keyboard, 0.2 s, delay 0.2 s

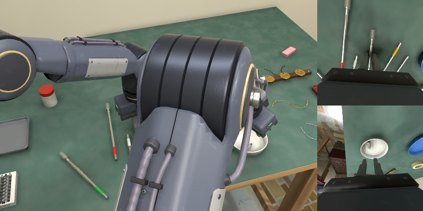R 223 577 503, 38 88 28, -61 0 80, 21. L -62 641 567, 0 100 0, 91 0 42, 13. Camera 655, -1 70 71, 100 2 0

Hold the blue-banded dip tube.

R> a1 r4 s1 i1 e1 j1 L> r6 x13
